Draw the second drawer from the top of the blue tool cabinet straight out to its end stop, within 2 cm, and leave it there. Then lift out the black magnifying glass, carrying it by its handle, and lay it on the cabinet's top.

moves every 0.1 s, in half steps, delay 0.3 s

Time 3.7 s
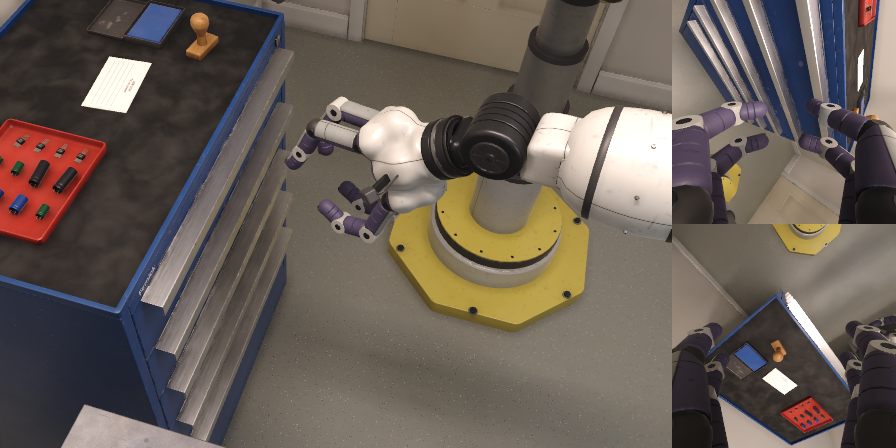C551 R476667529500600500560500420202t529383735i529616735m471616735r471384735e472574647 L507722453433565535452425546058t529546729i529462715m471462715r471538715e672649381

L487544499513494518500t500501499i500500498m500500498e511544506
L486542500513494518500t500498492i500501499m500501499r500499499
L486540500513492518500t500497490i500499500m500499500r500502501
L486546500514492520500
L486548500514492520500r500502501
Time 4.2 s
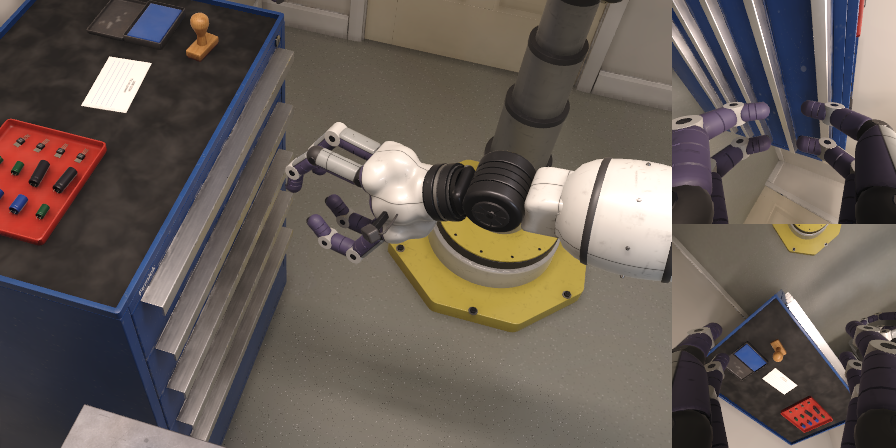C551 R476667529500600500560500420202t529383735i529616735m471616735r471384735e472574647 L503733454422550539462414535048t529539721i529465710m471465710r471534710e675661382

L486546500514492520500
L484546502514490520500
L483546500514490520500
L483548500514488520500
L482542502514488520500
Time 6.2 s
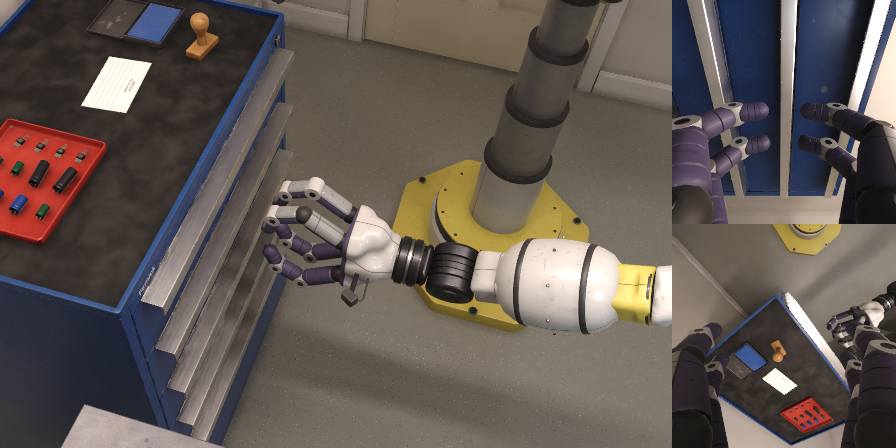C551 R476667529500600500560500420202t529383735i529616735m471616735r471384735e472574647 L483758459404500527500400500046t529536711i529465710m471465710r471536711e665709401

L462498510
L473500507
L486500503
L494500500
hold
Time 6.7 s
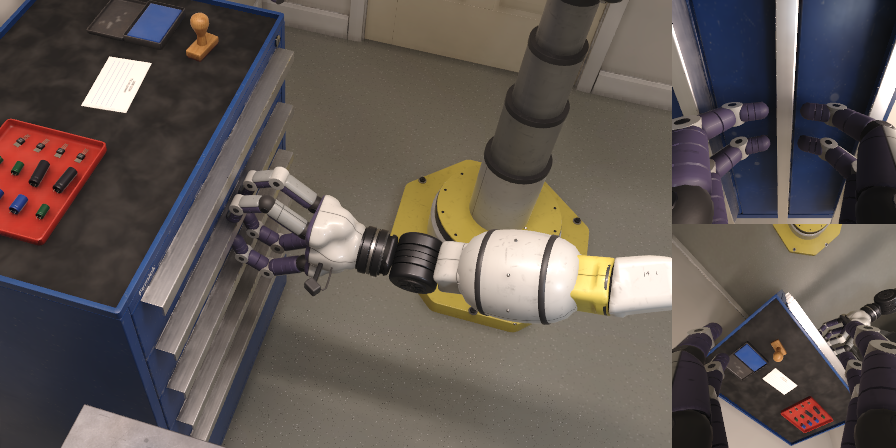C551 R476667529500600500560500420202t529383735i529616735m471616735r471384735e472574646 L469757462404499528501400500046t529536711i529465710m471465710r471536711e653711406

hold
L500498500t500496500i500505500m500505500r500495500
L500496500
L500494500t500494500r500495500
L500496500i500505500m500505500r500495500
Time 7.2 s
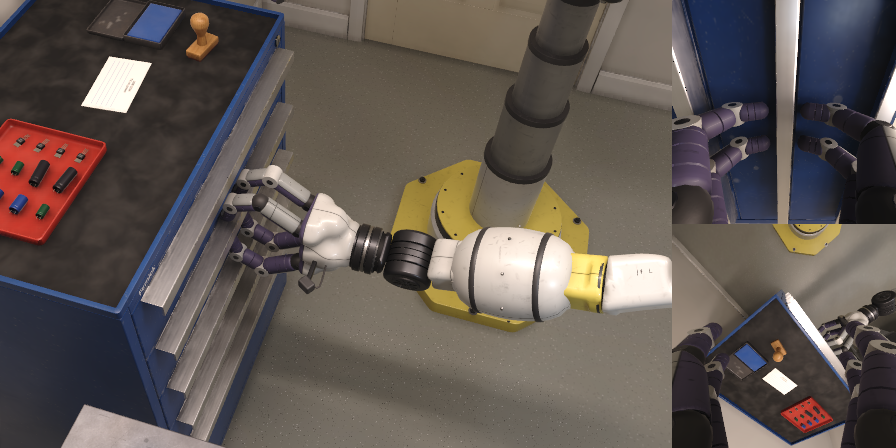C551 R476667529500600500560500420202t529383735i529616735m471616735r471384735e472574647 L467757463404500527500400500046t529536711i529465710m471465710r471536711e651712406

L499496499t500497500i500504500m500504500r500495500
Lt500498500i500504500m500504500r500495500
L500496500t500497500i500505500m500504500r500495500
Lt500496500m500504501r500495500
L500496500t500496500i500504501m500504501r500495500
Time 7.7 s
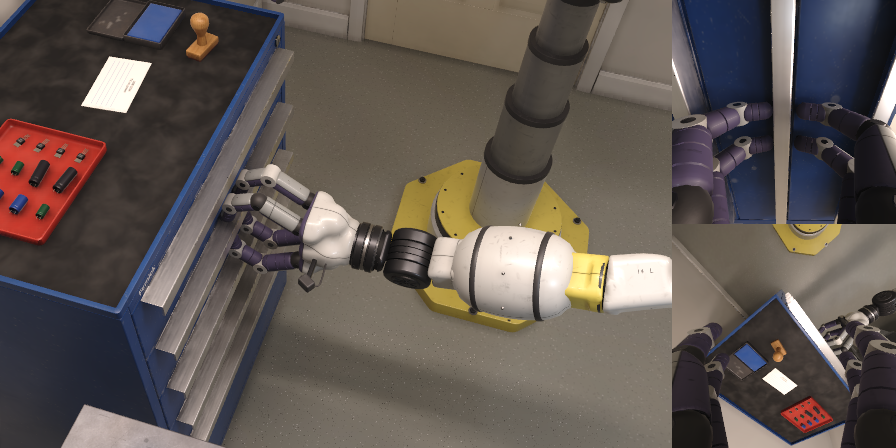C551 R476667529500600500560500420202t529383735i529616735m471616735r471384735e472574647 L467756463404500527500400500032t529530711i529472710m471472710r471528711e652712406

Lt500496500i500504500m500505500r500495500
L504498499t500496500i500505500m500505500r500495500
L511500497t500496500i500505500m500505500r500495500
L520500494t500496500i500505500m500506500r500495500
L528500491t500496500i500507499m500507499r500495500
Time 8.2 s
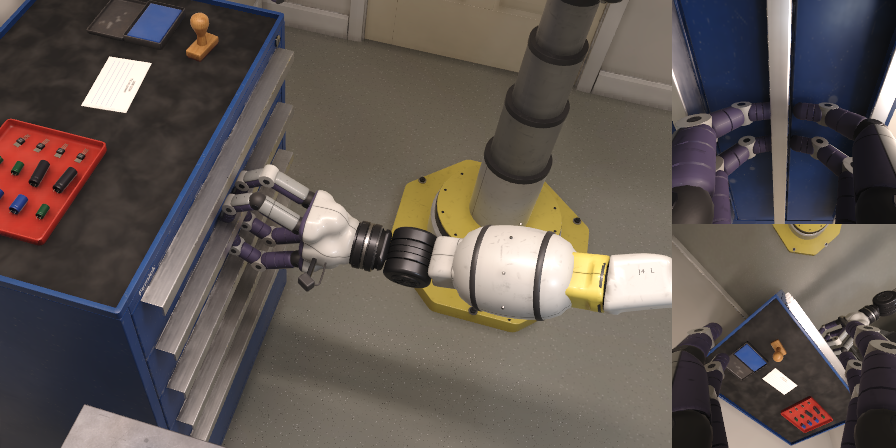C551 R476667529500600500560500420202t529383735i529616735m471616735r471384735e472574647 L466755463404500527500400500022t529525711i529477711m471477711r471521711e652712406

L539500488t500496500i500509498m500509498r500500499
L551500485t500496500i500511496m500511496r500500499
L562498482t500496500i500512495m500512495
R501498501 L563496481t500501499i500511495m500511495
L565496479t500498498i500511493m500510493r500494497
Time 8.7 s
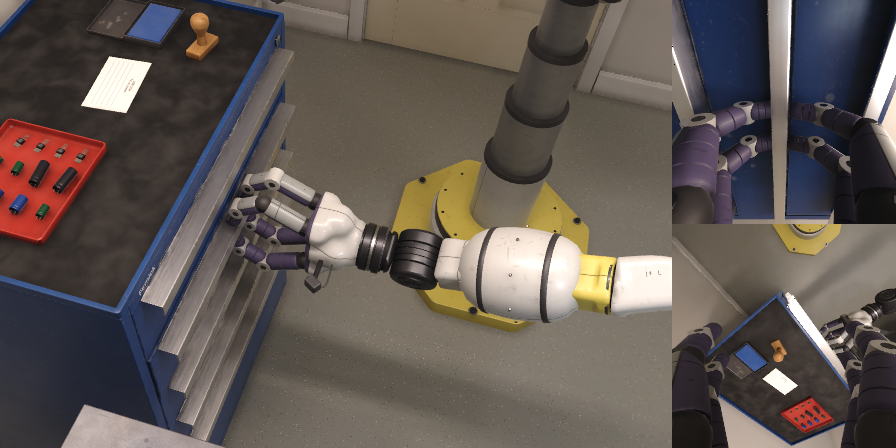C551 R476667529500600500560500420202t529383735i529616735m471616735r471384735e472574647 L469755462404500527500400500016t529519711i529477715m471478715r471517712e655712405

R499500501 L572498478t500491494i500518488m500517488r500484491
R501500499 L579496476t500484490i500525482m500525483r500475485
L587498474t500484491i500526482m500526483r500475485
L596504471t500488494i500522486m500522486r500479489
R500500500 L600504469i500522486
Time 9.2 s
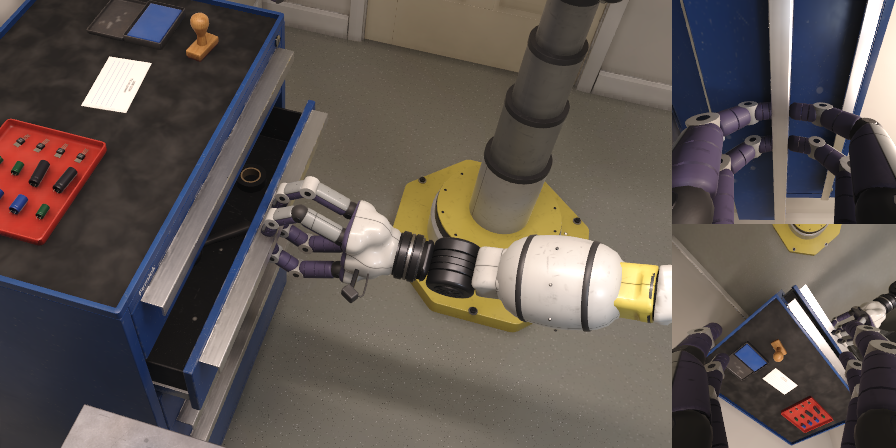C551 R476667529500600500560500420202t529383735i529616735m471616735r471384735e472574647 L486755457404500526500400500005t529516709i529485712m471486712r471516709e670709400

L604504468r500479488
L610504468
L604504468
L600504469
L592502472
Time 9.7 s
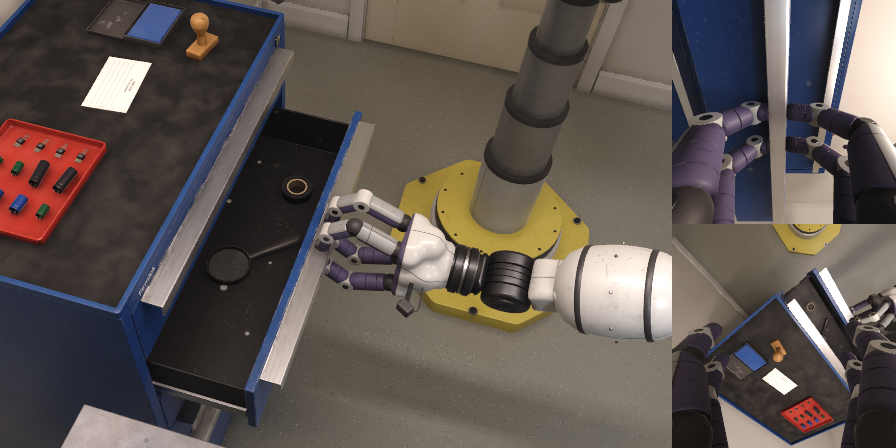C551 R476667529500600500560500420202t529383735i529616735m471616735r471384735e472574647 L510754451404499527501400500000t529512707i529489710m471489710r471513707e690700395

L583502475
L575502478
L569502478
L562502482
L555502484
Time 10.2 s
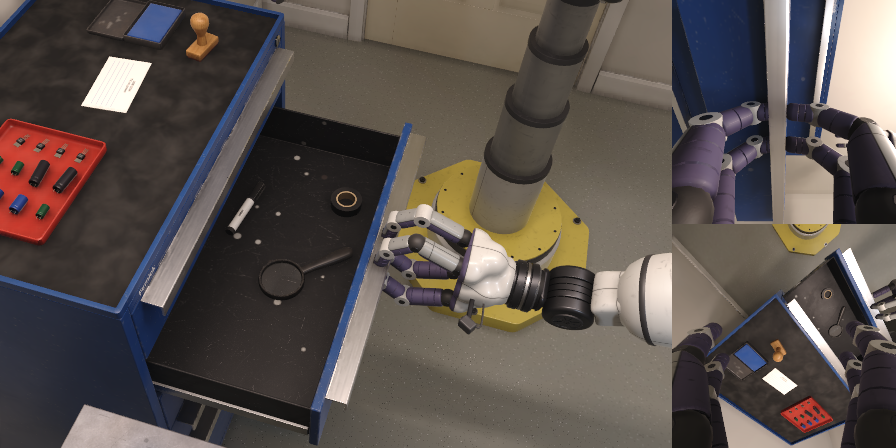C551 R476667529500600500560500420202t529383735i529616735m471616735r471384735e472574647 L534754444404499527501400500000t529512707i529489710m471489710r471512707e708689392

L547502487
L539502488
L531502491
L527502493
hold
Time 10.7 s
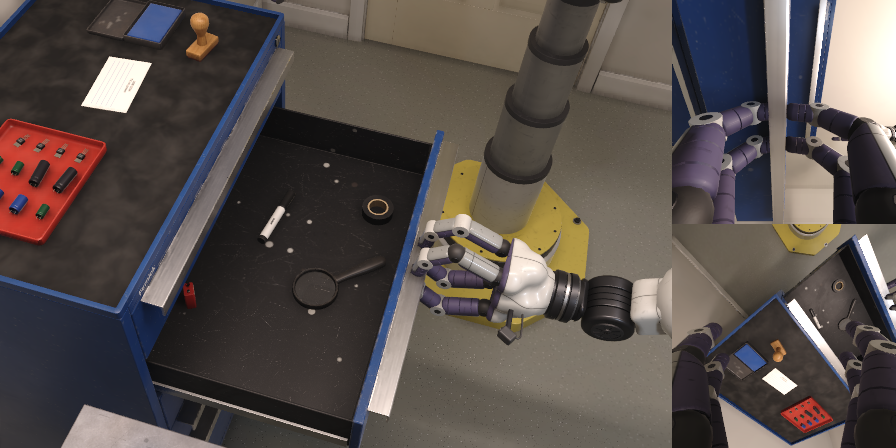C551 R476667529500600500560500420202t529383735i529616735m471616735r471384735e472574647 L548754440404499527501400500000t529512707i529489710m471489710r471512707e718682392

hold
hold
L504502499
L508502497
L513502496
L516502496
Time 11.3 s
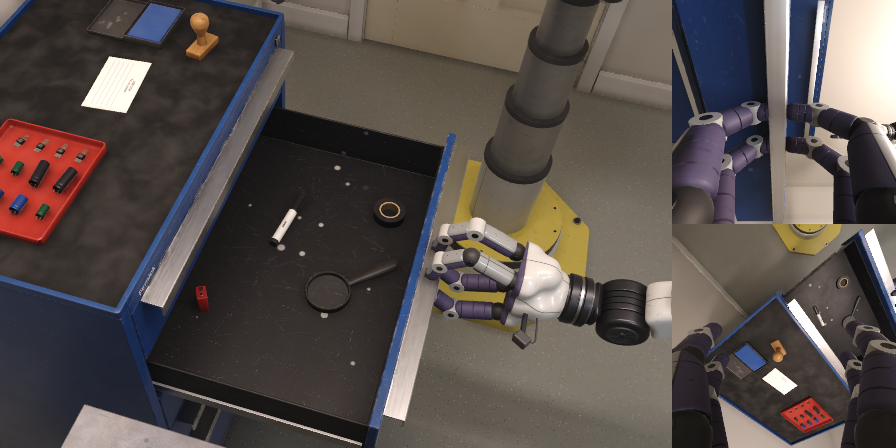C551 R476667529500600500560500420202t529383735i529616735m471616735r471384735e472574647 L553754438404499527501400500000t529512707i529489710m471489710r471512707e721680392

L516502496
R500500500 L516502496
L517502494t500489493i500521487m500521487r500478487
L517502494
L517502494
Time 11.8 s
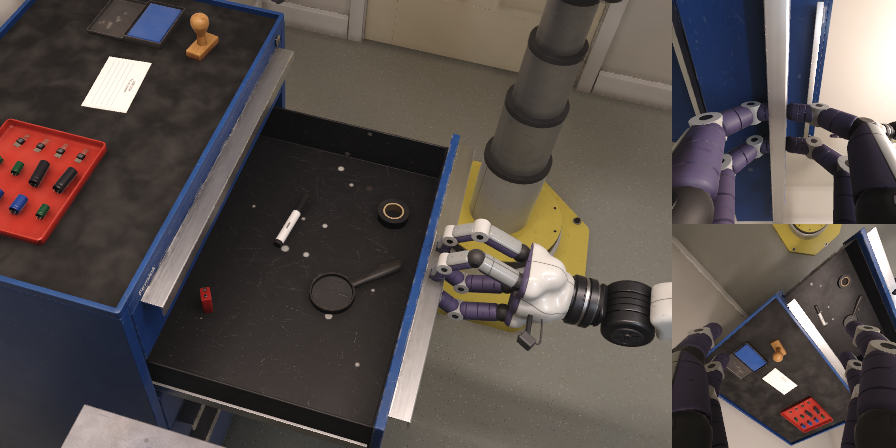C551 R476667529500600500560500420202t529383735i529616735m471616735r471384735e472574647 L555754438404499527501400500000t529512707i529489710m471489710r471512707e723679393

L518502496
L500500500500500500500
L500502500499500499500i500523483m500524483r500480487
R500500500
hold
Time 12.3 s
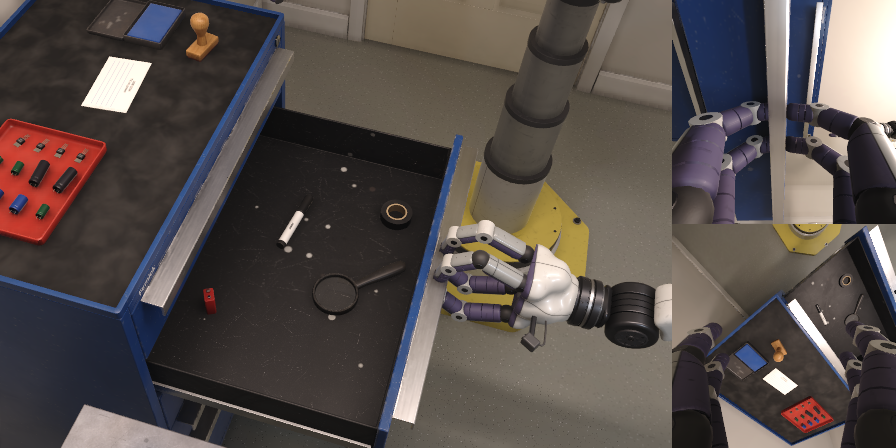C551 R476667529500600500560500420202t529383735i529616735m471616735r471384735e472574647 L556754437404499527501400499000t529512707i529489710m471489710r471512708e724678393

R500500500 L504502499
hold
R500500500 Lt500490494i500522485m500522485r500480488
R504498510 L503504500t500495498i500511494m500511494r500490495
R510496521 L503504500499500496500t500501500i500501500m500501500r500499500
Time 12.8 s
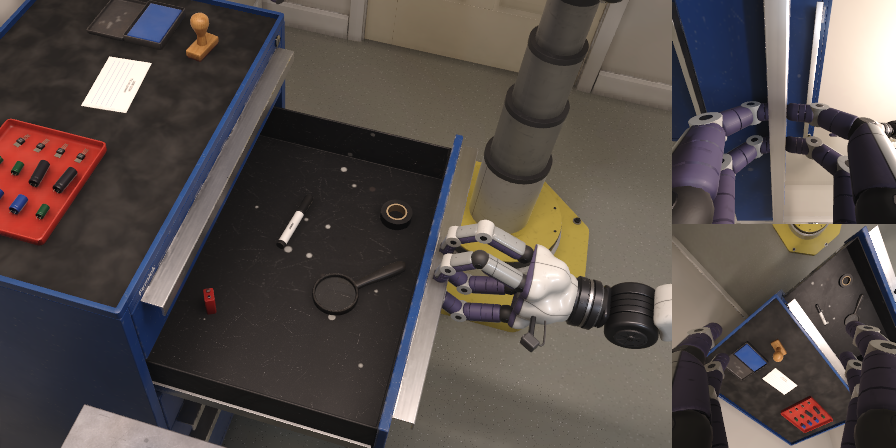C551 R476667529500600500560500420202t529383735i529616735m471616735r471384735e472574647 L556754437404499527501400500000t529512707i529489710m471489710r471512707e724678393

R517492537 L503506500t500502500i500498500m500498500r500502500
R522490549 L503508500499500499500t500504500i500496500m500496500r500503500
R525490555 L503510500t500512501i500485499m500485499r500512501
R526490553 L501512499t500520505i500478499m500478499r500519502
R522490546 L501508499t500519504i500478499m500478499r500520502
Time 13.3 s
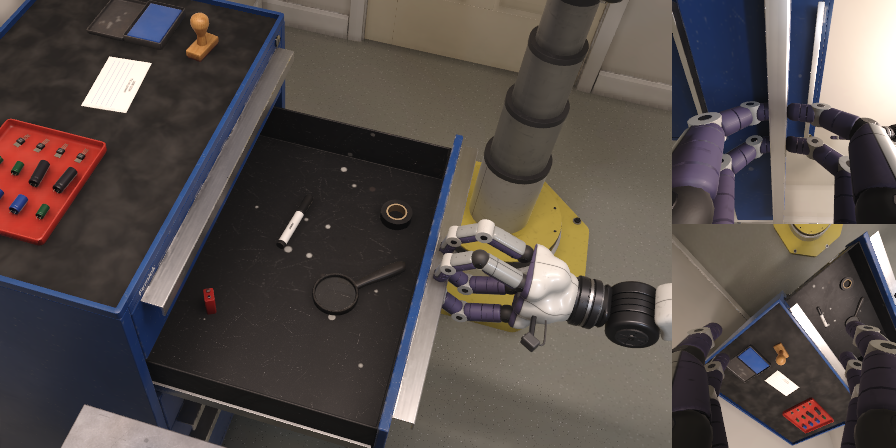C551 R479666534500600500560500420202t529383735i529616735m471616735r471384735e472574651 L556754437404500527500400500001t529515707i529488711m471487711r471514708e724677393

R516494538 L500504500t500507502i500489500m500490500r500509502
R510496524 L507502499t500498500i500500501m500500501r500500501
R504498510 L520500494t500495499m500504501
L539496488500500497500i500504501
L555490484499500493500i500502500m500502500
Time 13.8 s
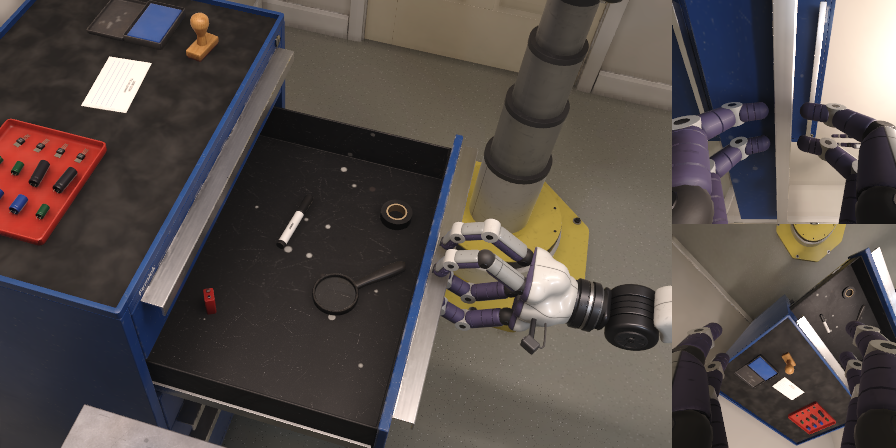C551 R484664546499600499560499420202t529383735i529616735m471616735r471384735e473573664 L557756437404500527500400500044t529535711i529465710m471465710r471535710e723678393

L559480482498498487500
L556470485497498480500
L540464491498500476500
L520464497497500477500
L504470501496500479500
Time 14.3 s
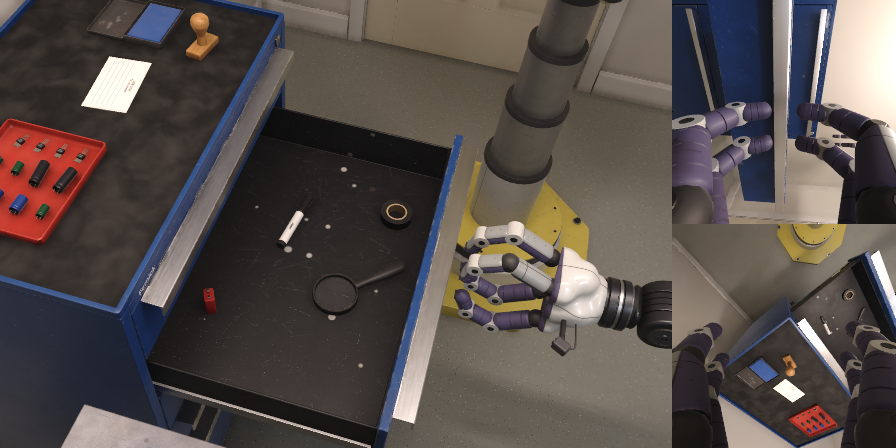C551 R484663547500600500560500420202t529383735i529616735m471616735r471384735e473573665 L567755434404505526495400501036t529530710i529469711m471469711r471531710e732670394

L497474503496500479500
R500500500 L493474504497502480500
L489474506497502480500
L486478506496500482500
L483478509496500482500
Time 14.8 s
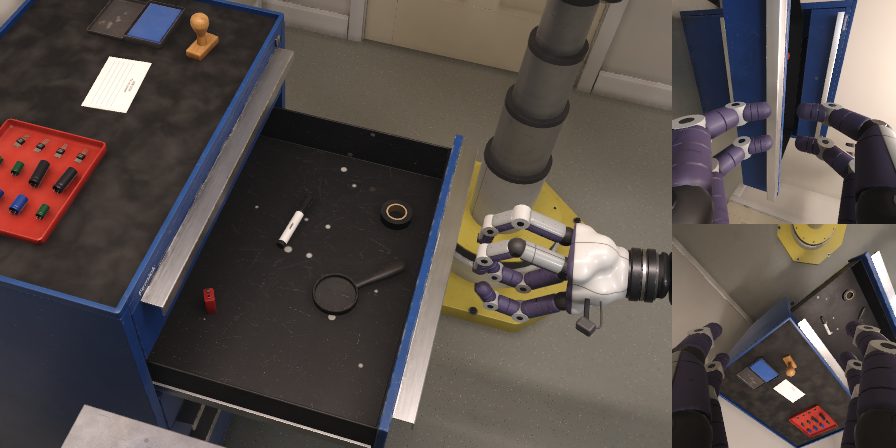C551 R484663547500600500560500420202t529383735i529616735m471616735r471384735e473573664 L572747434407528524472404503036t529530710i529469711m471469711r471531710e744654396

L483480509496502482500
L482480507496502482500
L480482512497502483500
L479484510496502484500
L476484510494502483500e476518490
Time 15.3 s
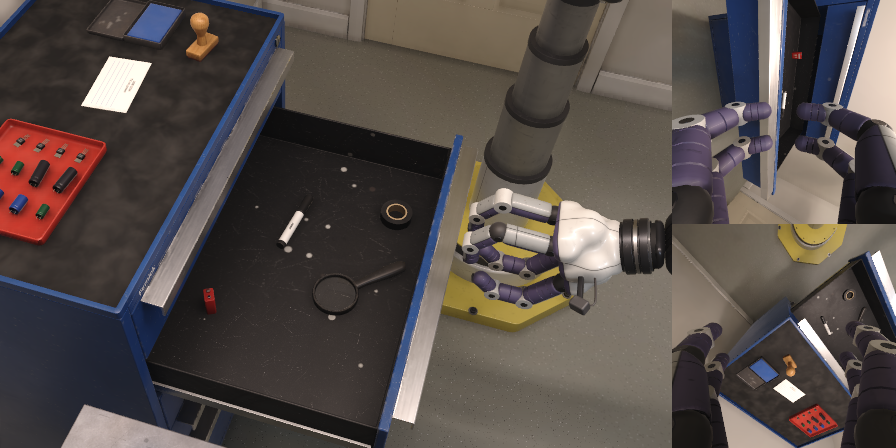C551 R484664547500600500560500420202t529383735i529616735m471616735r471384735e473573664 L569742435414545523455411507036t529530710i529469711m471469710r471531710e745650397

L477486509494500483500
L477488509496500482500
L473486507496502484500
L473488507494502483500
L472488509494502483500
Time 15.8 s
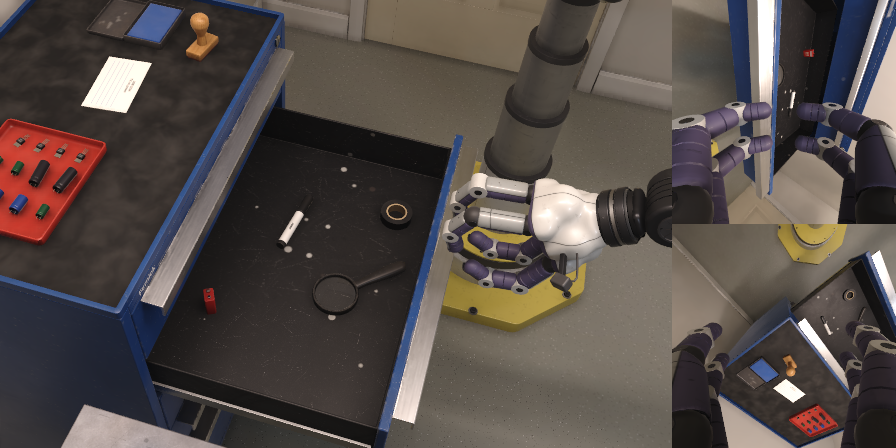C551 R484663547500600500560500420202t529383735i529616735m471616735r471384735e473573664 L564739437422559522441420510036t529530710i529469711m471469710r471531710e740653394

L470488510494502480500
L466490509494502480500
L466492509494502480500
L466494509493502479500
L462494510493502479500
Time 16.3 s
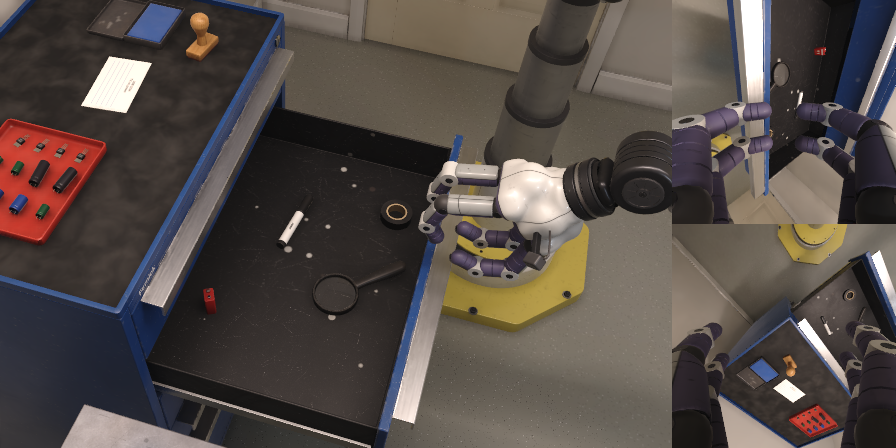C551 R484663547500600500560500420202t529383735i529616735m471616735r471384735e473573664 L557736439434573520429431515036t529530710i529469711m471469710r471531710e726659389

L456496510491502477500
L456500510491502475500
L452502509491502475500
L446506509490504473500
L439512511488504469500
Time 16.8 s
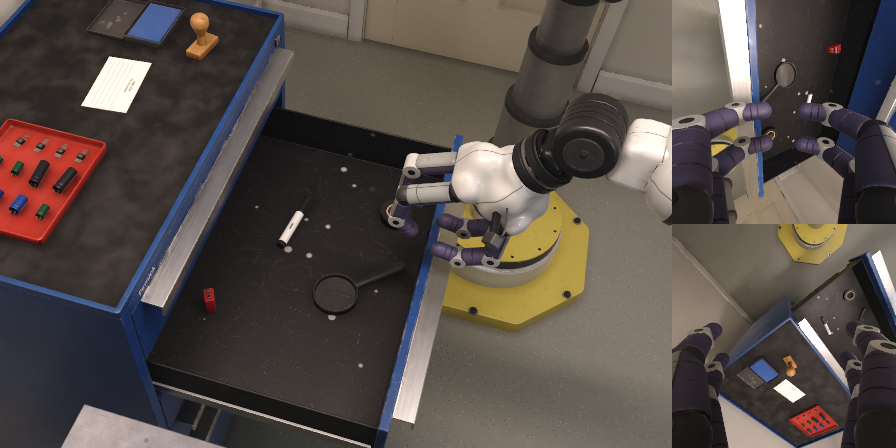C551 R484664547500600500560500420202t529383735i529616735m471616735r471384735e473573664 L549736441448584518419445520036t529530710i529469711m471469710r471531710e703665384

L435520509487504468500
L432528509486504469500e339494524
L432540506484504470500
L434548502486502472500
L442558499487500476500
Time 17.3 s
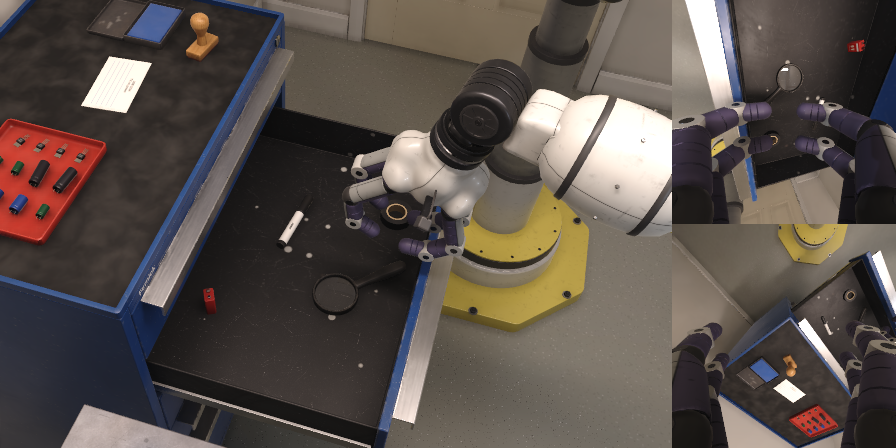C551 R484663547500600501560500420202t529383735i529616735m471616735r471384735e473573664 L535739443475596512407473527036t529530710i529469711m471469710r471531710e667668384

L452564495487500482500
L466566495489500489500
L479556496491500494500
L491540497
hold
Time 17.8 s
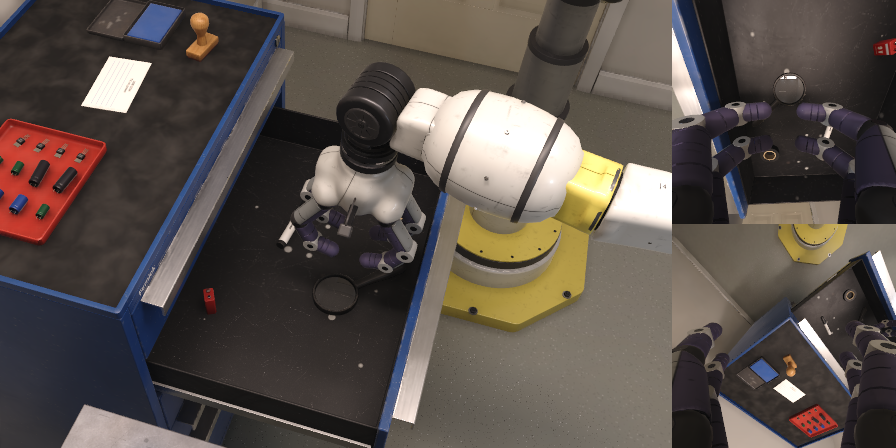C551 R484664547500600500560500420202t529383735i529616735m471616735r471384735e473573664 L521753443499600503405498530036t529530710i529469711m471469710r471531710e633669393

hold
hold
hold
hold
L500512500t500507502i500493504m500492504r500508504
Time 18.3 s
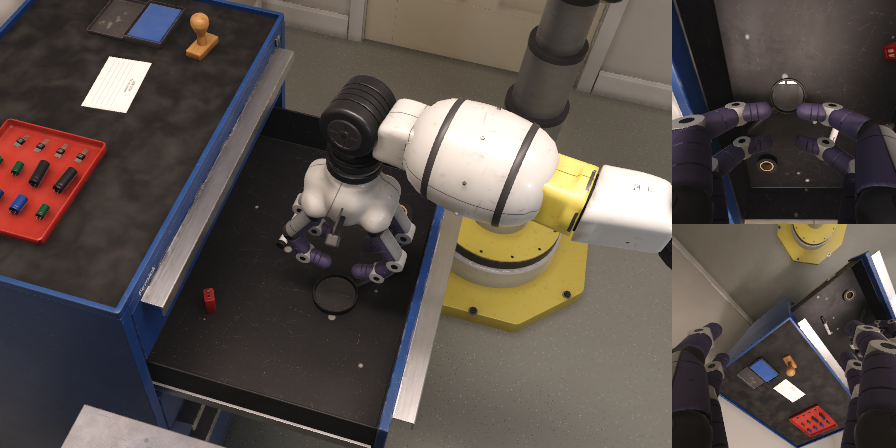C551 R484663547500600500560500420202t529383735i529616735m471616735r471384735e473573664 L520759442501600500405501530036t529530710i529469711m471469710r471531710e628671397

L499522499500498500500t500510513i500486521m500486521r500514521
L500532497500496500500t500528524i500477521m500477521r500523521
L500534497t500535520i500466517m500466517r500534517
L501534499500496500500t500536511i500465507m500465507r500534507
L500532497499496501500i500474502
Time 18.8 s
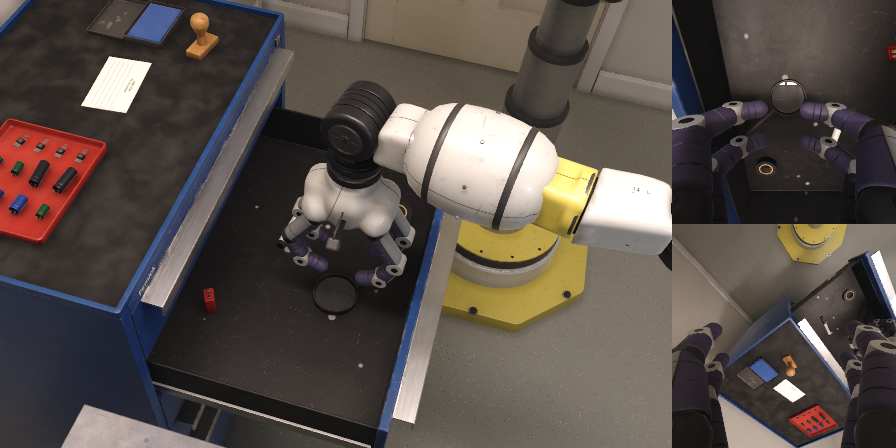C551 R484664547500600500560500420202t529383735i529616735m471616735r471384735e473573664 L520762442501600500404501529055t529539718i529458724m471458723r471542723e628673397

L499526496i500487500m500487500
L500522497500498503500
Lt500502500
L500504500
L500500500500500500500
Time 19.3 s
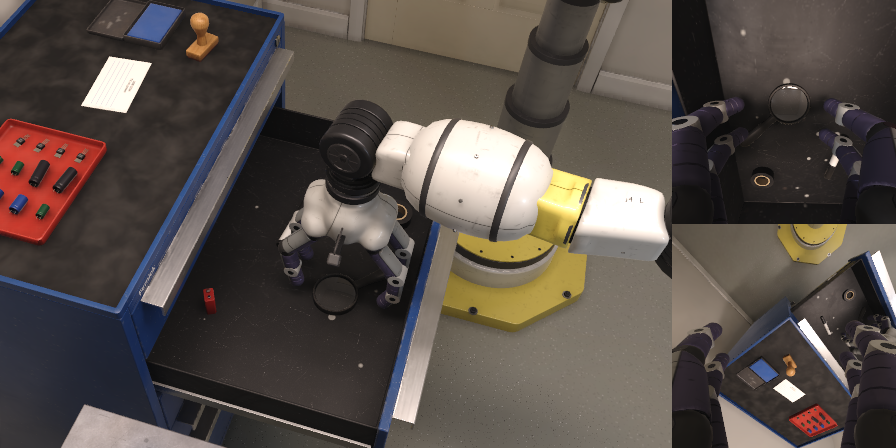C551 R484664547500600500560500420202t529383735i529616735m471616735r471384735e473573664 L520770441501600500404501526132t529579735i529421735m471421735r471579735e628676398

hold
hold
L500506500
L500514500
L501520501
L500520500
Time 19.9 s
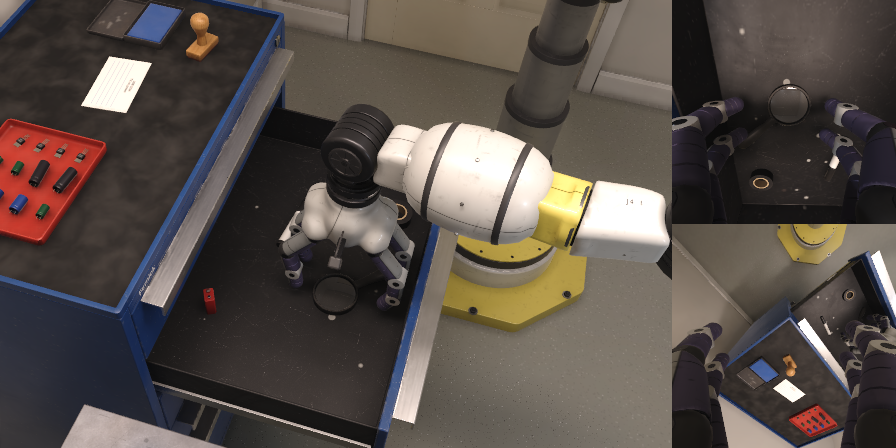C551 R484664547500600500560500420202t529383735i529616735m471616735r471384735e473573664 L520771441500600500403500526135t529580735i529420734m471420734r471580735e629677398

L500516500
L499514501
L497510503500496500500
L494504506500494500500
L493498507501492504500
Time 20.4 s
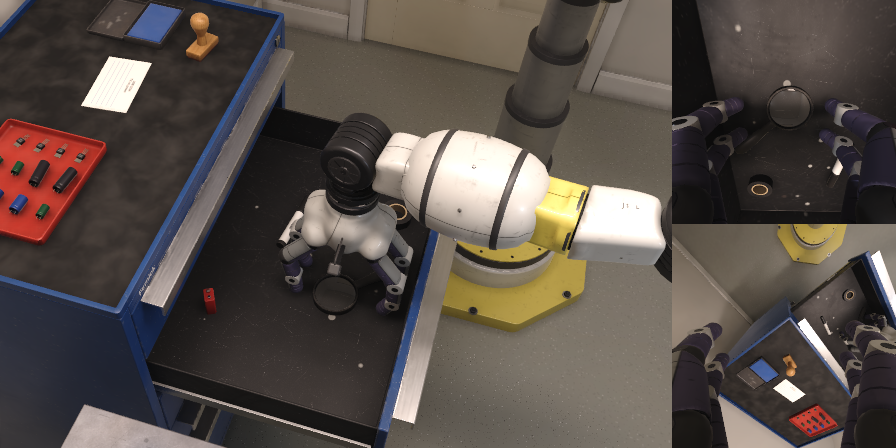C551 R484664547500600500560500420202t529383735i529616735m471616735r471384735e473573664 L520776441500600500403500526135t529580735i529420734m471420734r471580735e629679398

L492494509501490507500
L492492509502490510500
L490492510502488513500
L490492510503488514500
L492492511503488514500
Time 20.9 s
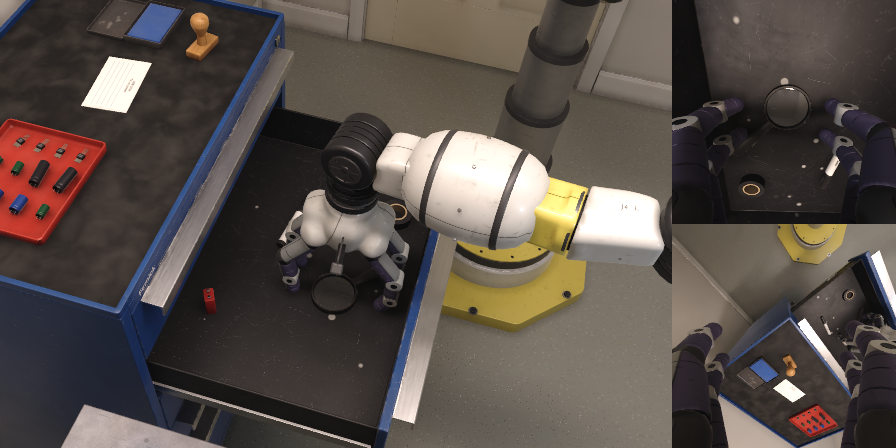C551 R484663547500600500560500420202t529383735i529616735m471616735r471384735e473573664 L518776443497600501402497519135t529580735i529420734m471419734r471580735e629680399

L490492510502488513500
L490494513502486510500
L487496513501486507500
L487500513501488501500
L489500511500488500500
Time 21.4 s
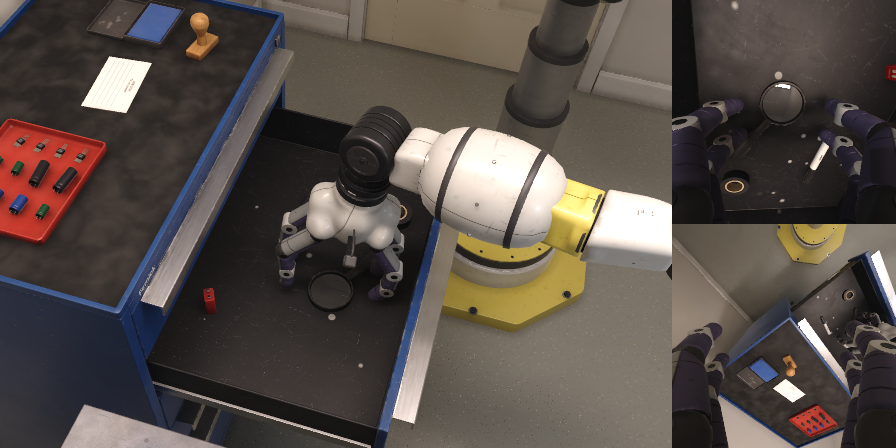C551 R484664547500600500560500420202t529383735i529616735m471616735r471384735e473573665 L515774445485599501401485507135t529580735i529420734m471419734r471580735e634682397

L489500511500488500500
L489500511500490500500
L490500510500490500500
L492500509500492500500
L496498507500492500500
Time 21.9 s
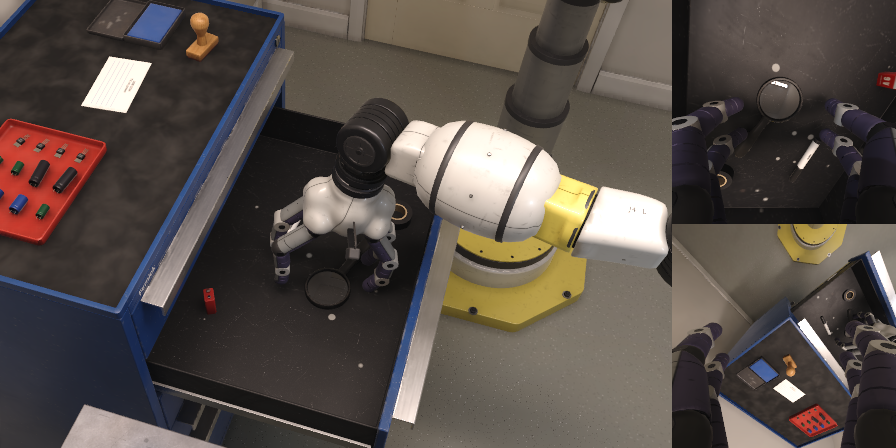C551 R484663547500600500560500420202t529383735i529616735m471616735r471384735e473573664 L511774448484599499401484496135t529580735i529420734m471419734r471580735e632684399

L499490501
L501480499
L503474494
L504476496
L503484497
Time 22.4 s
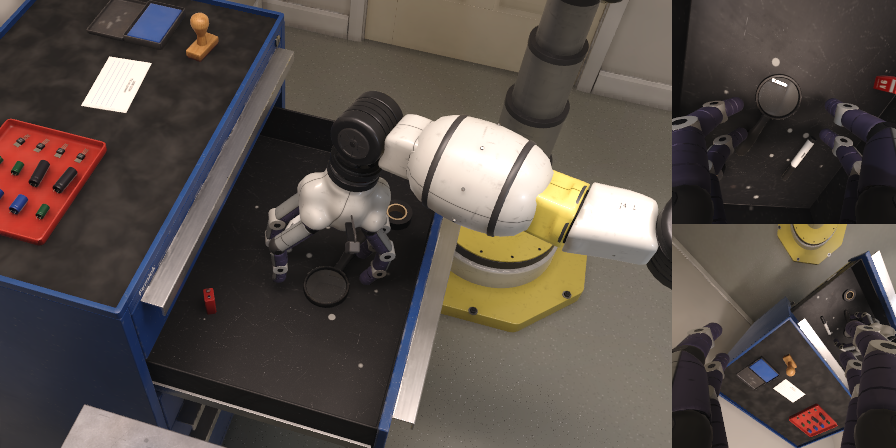C551 R484664547500600500560500420202t529383735i529616735m471616735r471384735e473573664 L510772450484599498402484489135t529580735i529420734m471419734r471580735e629684400

hold
L499500499
hold
hold
hold
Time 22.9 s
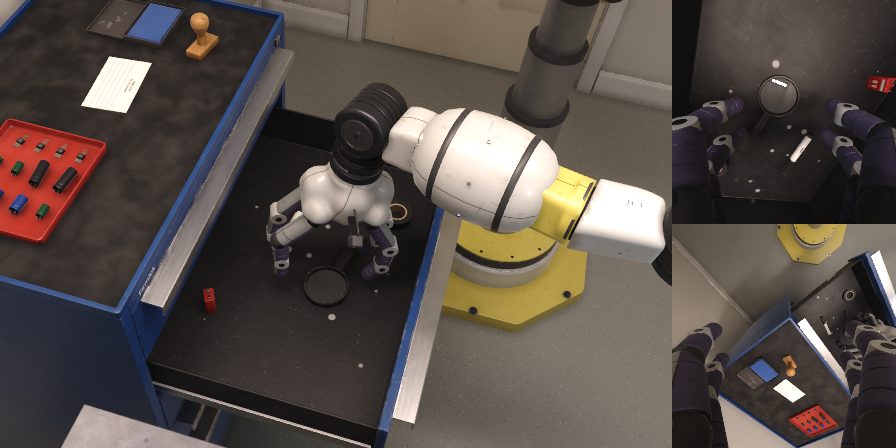C551 R484664547500600500560500420202t529383735i529616735m471616735r471384735e473573664 L511768449484599498402484490135t529580735i529420734m471419734r471580735e630682399

L501494501500502500500t500487499i500512500m500512500r500489499
L503490503499506499500m500513500
L506492506499510499500t500489500i500512500m500513500r500489500e494486497
L506498508499512496500t500496500i500512500m500512500r500488500
L509506508499512496500t500492500i500512500m500512500r500488500
L510508510500514494500t500490500i500512500m500512500r500488500
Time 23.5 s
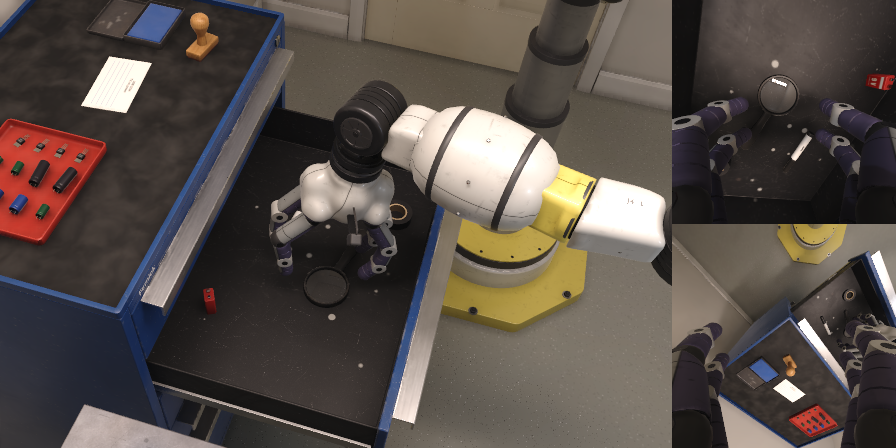C551 R484664547500600500560500420202t529383735i529616735m471616735r471384735e473573664 L511767449484599498402484492117t529571734i529428734m471428734r471572734e630681399

L511510511500516494500t500489500i500512500m500512500r500488500
L509510511499516496500t500488500i500512496m500512496r500488497
L510514513499518496500t500488496i500512490m500512490r500488491
L513514513499518496500t500488489i500512482m500512482r500489484
L514512514500518494500t500489483i500512480m500512480r500488479
